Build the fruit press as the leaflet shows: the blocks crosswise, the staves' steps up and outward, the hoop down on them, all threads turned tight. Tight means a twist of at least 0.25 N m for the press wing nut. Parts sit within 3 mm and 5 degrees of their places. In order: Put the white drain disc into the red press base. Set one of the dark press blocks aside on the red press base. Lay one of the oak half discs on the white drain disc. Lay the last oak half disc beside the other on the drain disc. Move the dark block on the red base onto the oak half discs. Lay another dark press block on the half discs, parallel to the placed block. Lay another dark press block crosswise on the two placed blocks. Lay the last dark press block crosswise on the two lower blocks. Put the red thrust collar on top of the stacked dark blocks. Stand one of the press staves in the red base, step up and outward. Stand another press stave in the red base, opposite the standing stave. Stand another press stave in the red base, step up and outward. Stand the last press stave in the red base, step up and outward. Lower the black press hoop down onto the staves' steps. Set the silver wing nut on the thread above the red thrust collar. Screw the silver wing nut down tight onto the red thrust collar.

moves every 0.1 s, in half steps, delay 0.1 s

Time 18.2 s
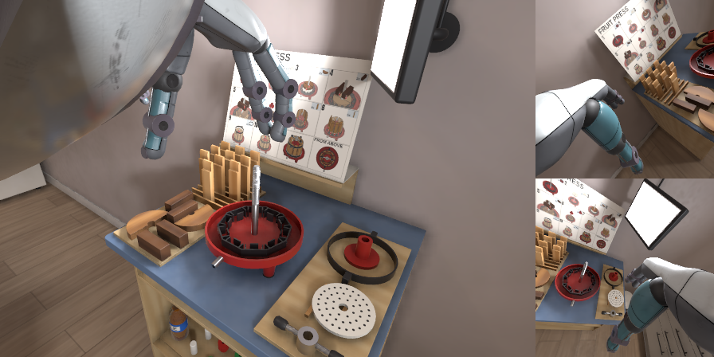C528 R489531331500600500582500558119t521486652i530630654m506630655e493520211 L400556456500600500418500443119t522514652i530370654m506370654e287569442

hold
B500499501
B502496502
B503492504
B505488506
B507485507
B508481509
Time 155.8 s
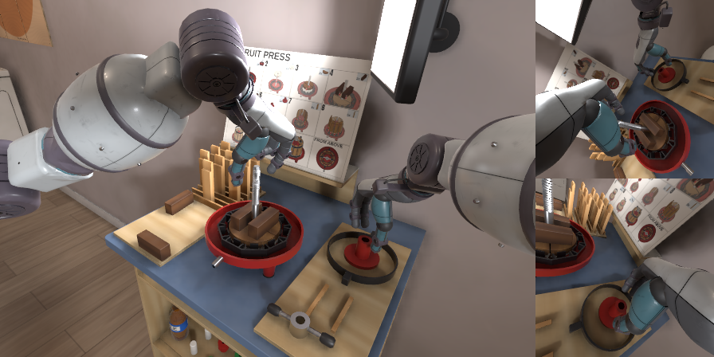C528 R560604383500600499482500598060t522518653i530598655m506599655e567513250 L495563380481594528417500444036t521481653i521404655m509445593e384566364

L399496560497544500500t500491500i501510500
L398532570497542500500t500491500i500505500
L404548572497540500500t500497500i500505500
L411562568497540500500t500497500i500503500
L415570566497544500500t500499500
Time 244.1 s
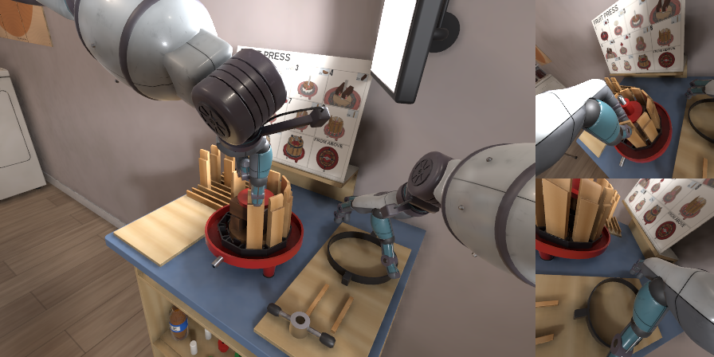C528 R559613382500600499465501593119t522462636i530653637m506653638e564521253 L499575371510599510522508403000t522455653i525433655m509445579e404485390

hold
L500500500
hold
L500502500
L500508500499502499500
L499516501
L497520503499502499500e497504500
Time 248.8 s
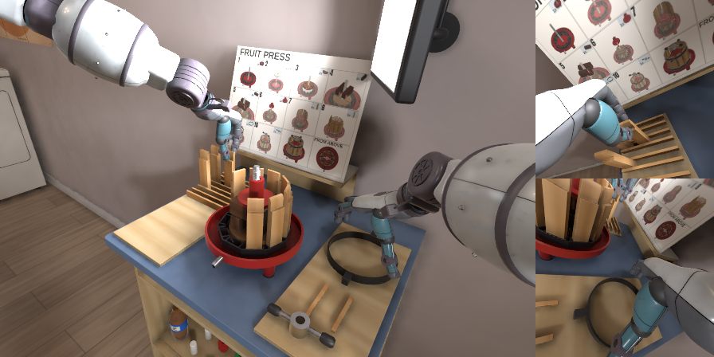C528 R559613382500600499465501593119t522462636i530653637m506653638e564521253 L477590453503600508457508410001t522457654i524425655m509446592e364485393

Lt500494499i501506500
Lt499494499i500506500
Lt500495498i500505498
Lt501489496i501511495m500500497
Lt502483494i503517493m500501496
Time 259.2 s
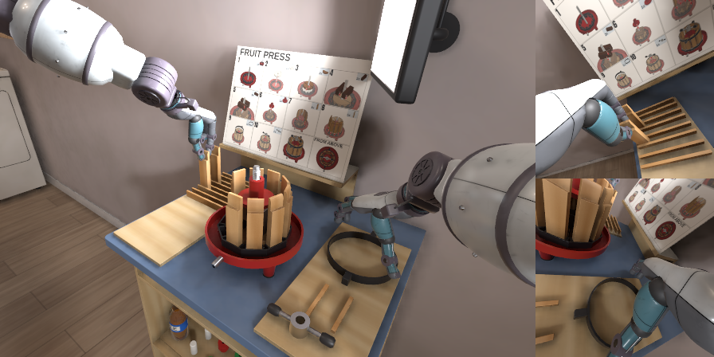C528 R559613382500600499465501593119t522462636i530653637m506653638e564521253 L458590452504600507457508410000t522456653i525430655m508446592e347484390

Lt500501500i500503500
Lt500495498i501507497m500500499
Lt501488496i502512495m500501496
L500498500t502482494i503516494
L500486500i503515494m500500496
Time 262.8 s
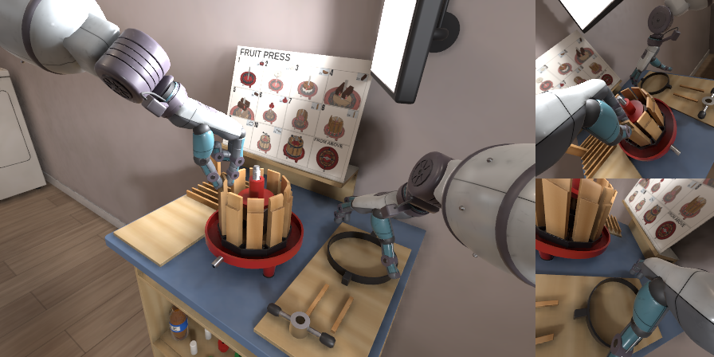C528 R559613382500600499465501593119t522462636i530653637m506653638e564521253 L482575383507600503414508450000t521455653i525433655m508444579e349480390

L500506500
hold
hold
L500508500
L500516500
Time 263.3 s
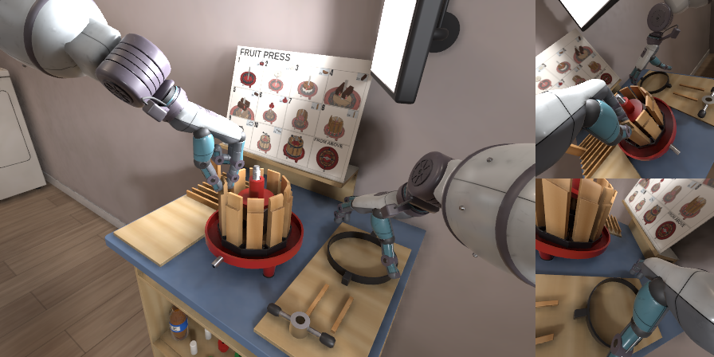C528 R559613382500600499465501593119t522462636i530653637m506653638e564521253 L482577383507600503414508450000t521455653i525433655m508444579e350481391

L500518500
L501516501499500501500t502487496i502511496
L500512500t501496499i501504499
L501504499t500501500i500499500e506496500
Le503494500
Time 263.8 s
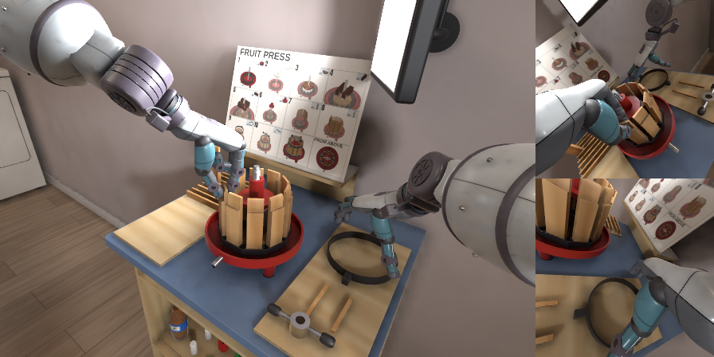C528 R559613382500600499464501593119t522462636i530653637m506653638e564521253 L483579383506600503414507450000t521456653i525431655m508444579e351482391

Lt500501500
Li500499500
Lt500503500i499497500
Lt501506500i499492500m500501503
Lm500501504
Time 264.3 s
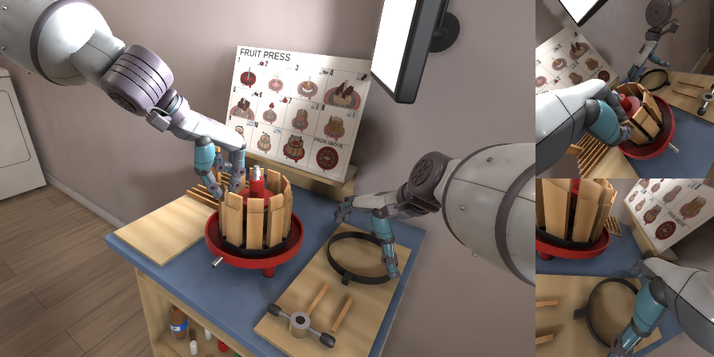C528 R559613382500600499465501593119t522462636i530653637m506653638e564521253 L483579383506600503414507450005t521461653i524426655m509445581e351482391

Lt500502500i499496500m500501509
L499498501t500499500i500499500m500500506
L499484504m500499505
L495470512t500501500i500499500m500500503
L482466543500496500500t500501500m500500503
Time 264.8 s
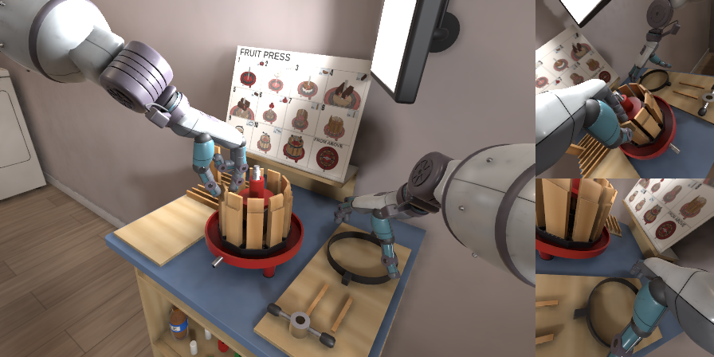C528 R559613382500600499465501593119t522462636i530653637m506653638e564521253 L482576384506600503414507450007t522461653i524423655m509445589e350480390

L470472578500492500500m500500503e461476489
L462480606500486500500i500499500e464478489
L466484618500478500500m500500502e473488491
L469496620500468500500e487500496
L476502621500460500500e501506501
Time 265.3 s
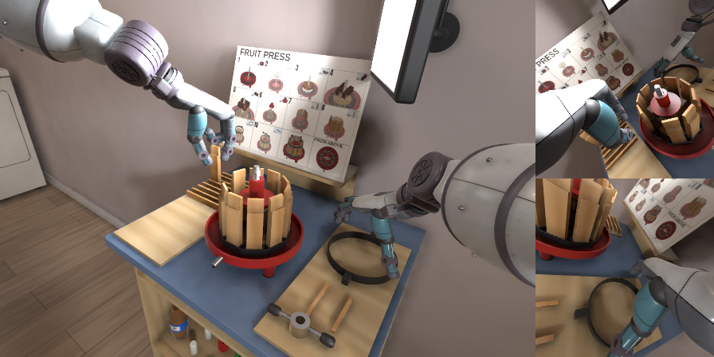C528 R559613382500600499465501593119t522462636i530653637m506653638e564521253 L473571415506600504426507433009t521462653i524422655m509445592e342477388

L477514623501456501500e519512506
L480520623503458500500e526514507
L481526621503464500500e534516510
L480534617503470500500e534518510
L482538608503478500500
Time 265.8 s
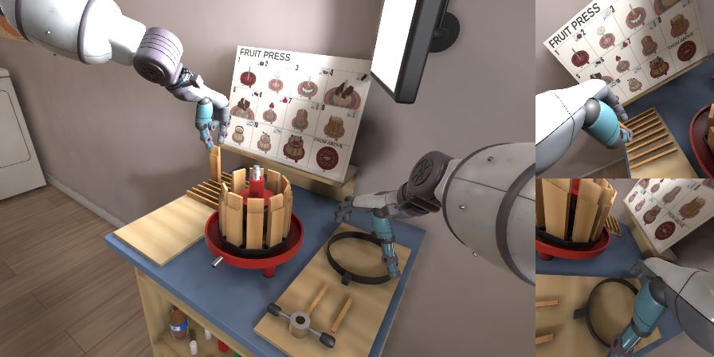C528 R559613382500600499465501593119t522462636i530653637m506653638e563521253 L467577445504600505451506413009t521462653i524422655m509445592e348480390

L485534597503484500500
L489524568
L493518540503496500500
L497508519
hold
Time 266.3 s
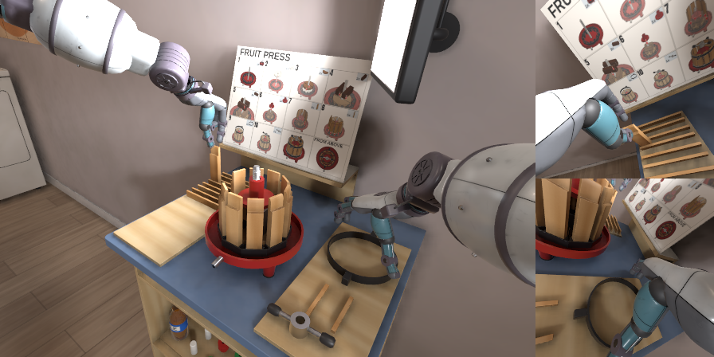C528 R559613382500600499465501593119t522462636i530653637m506653638e564521253 L465583461504600506458507410009t521462653i524421655m509445592e353484391

L500500500501500501500
hold
L503504500
L501514501
L500524500e509506502
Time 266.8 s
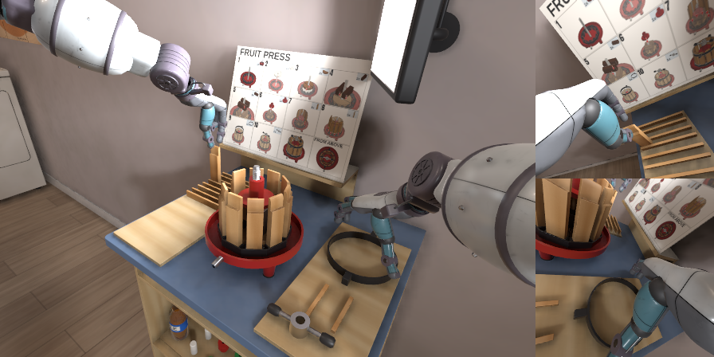C528 R559613382500600499465501593119t522462636i530653637m506653638e563521253 L465584461503600507458507410009t521462653i524421655m509445592e354485391

L499530501e509508502
L501528501t500499500i500502500e507512501
L501516501t500496500i500505500e503508500
Le503502500
Lt500496500i501505500
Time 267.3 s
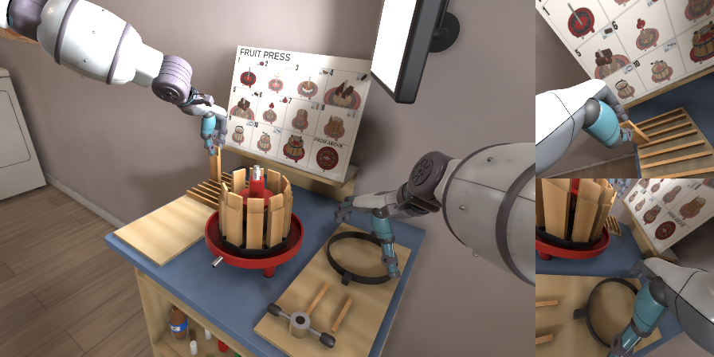C528 R559613382500600499464501593119t522462636i530653637m506653638e564521253 L465590461503600507458507410003t522459653i524426655m509445592e356487392

Lt500497500i501505500
Lt500497500i501505500
Lt499497500i500505500
Lt500496500i500504500
Lt501495499i501506498m500501499
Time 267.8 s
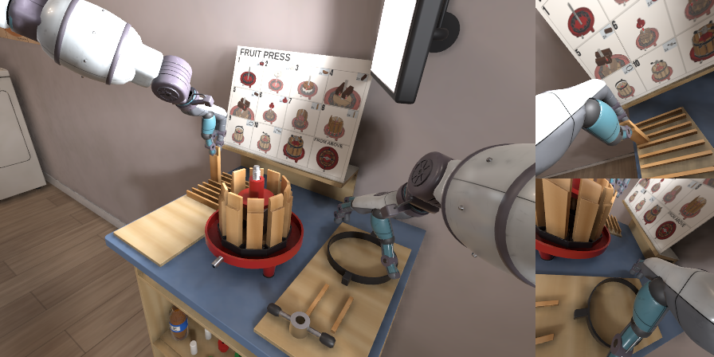C528 R559613382500600499465501593119t522462636i530653637m506653638e564521253 L465590462503600507458507410000t521456653i524431656m509445592e356487392

Lt501489496i502512495m500501496
Lt502484494i503517493
L500486500m500500496
L501470496500504500500t502483495i503517494m500500496
L507454471501516499500m500500496
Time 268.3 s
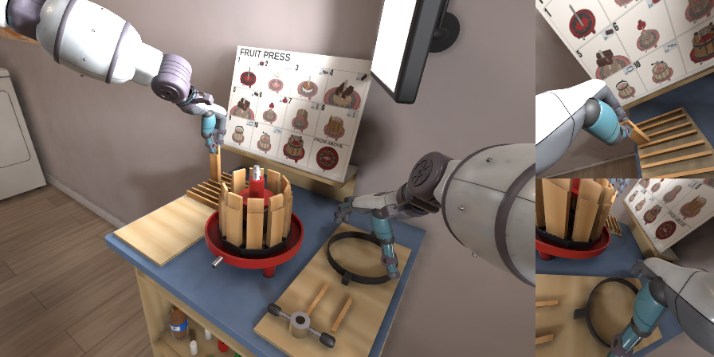C528 R559613382500600499465501593119t522462636i530653637m506653638e564521253 L465587461503600507457508410000t521455653i525432655m509446587e354485392

L514448440499530499500m500500496e464468492
L515448413499544499500e454462488
L511452396500554500500m500500496e448464485
L503460387500558500500
L500464384497558500500e443492483
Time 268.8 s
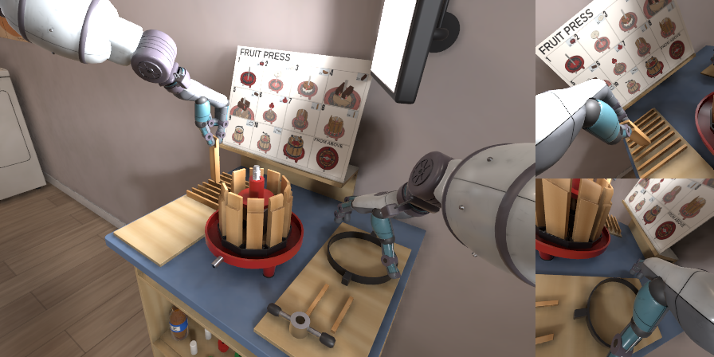C528 R559613382499600499465501593119t522462636i530653637m506653638e563521253 L468573435506600506421508439000t521454653i525432655m509446581e342477388

L503468387497558500500t502484494m500499498e454496485
L513474390497560500500
L528478393497560500500
L538484396497558500500
L545492403497556500500
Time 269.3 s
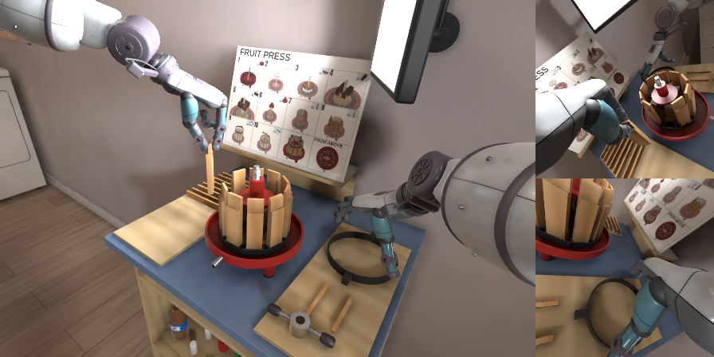C528 R559613382500600499465501593119t522462636i530653637m506653638e564521253 L473567409508600502402508483000t521454653i525432655m509445579e337476386

L549500414497552500500e543512515
L543516439497538500500e546516515
L532530462497522500500e540520512
L519530482e526518507
L505522494497502500500e510512504
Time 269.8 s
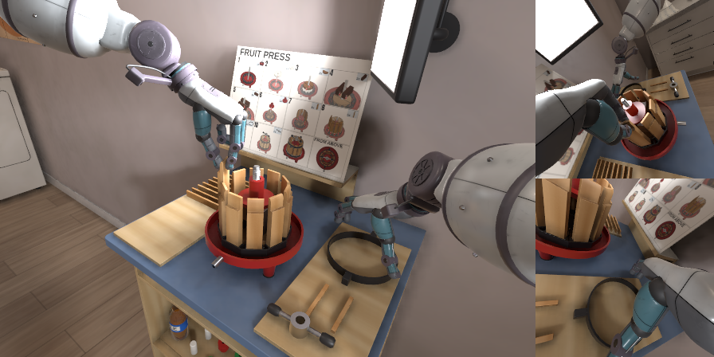C528 R559613382499600499465501593119t522462636i530653637m506653638e563521253 L482571394507600499401507513000t521454653i525432655m509445579e346479390

Le504506501
L499504499
hold
hold
hold
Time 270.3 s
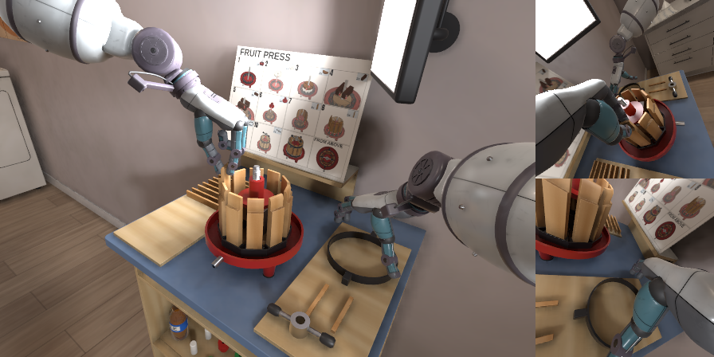C528 R559613382500600499465501593119t522462636i530653637m506653638e563521253 L482572394507600498401507512000t521454653i525432655m509445579e347480390

hold
L501498501
hold
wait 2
L499500499501498499500
L499500499500496497500
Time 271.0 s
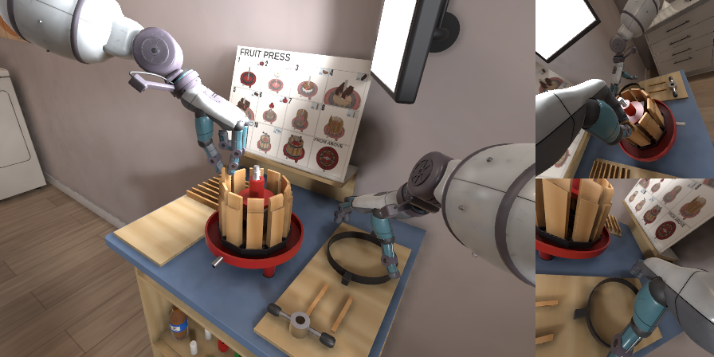C528 R559613382500600499465501593119t522462636i530653637m506653638e563521253 L482572394508600499401508512000t521454653i525432655m509445579e347480390

L499500499
L500502500500498500500
L500504500
L500506500
L500508500
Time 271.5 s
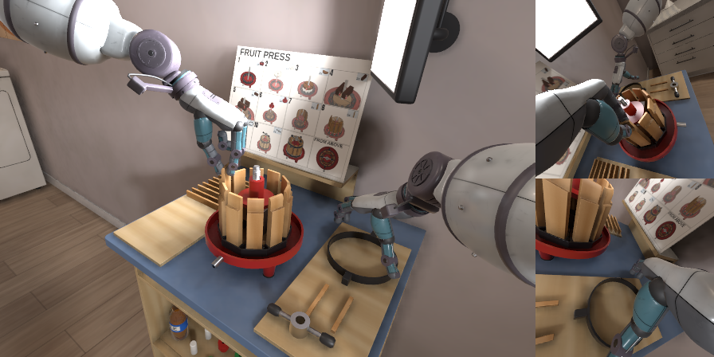C528 R559613382500600499465501593119t522462636i530653637m506653638e564521253 L482573394508600499401508510000t521454653i525432655m509445579e346480390

L500508500
L500508500t503484494m500499499
L500508500
L500506500
hold
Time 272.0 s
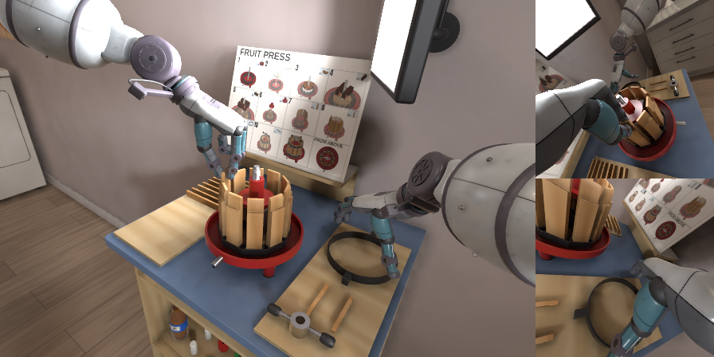C528 R559613382500600499465501593119t522462636i530653637m506653638e564521253 L482575394508600499401509510000t522455653i525432655m509444578e347481390

hold
hold
R500512500 L500508500
R499526501 L500516500
R499534501 L501520501499502501500
R500526503t500502502i500498501m500498501 L501518501t503487496i502513495e511502502
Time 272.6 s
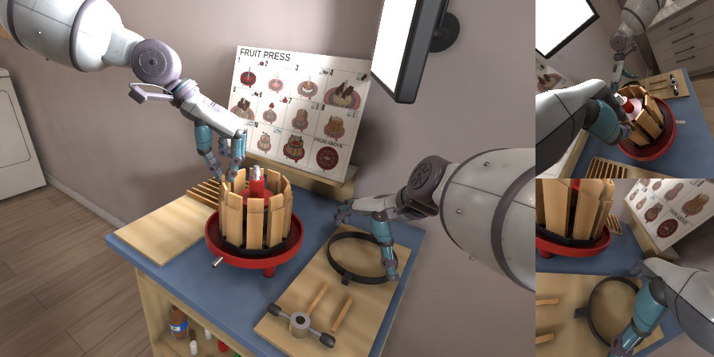C528 R559618382499600499464501593119t522462636i530653637m506653638e562524254 L482578394508600498401508511000t522455653i525432655m509444578e348483390

R499516501t500506505i500495505m500495505 Lt501496499i501504499e507496501
Rt500509506i500492507m500492507 Lt500501500i500499500
Rt500511507i500490508m500490508
R500498500t500500501i500494504 Lt500501500i500499500
Rt500494496i500499500m500498501 L500502500
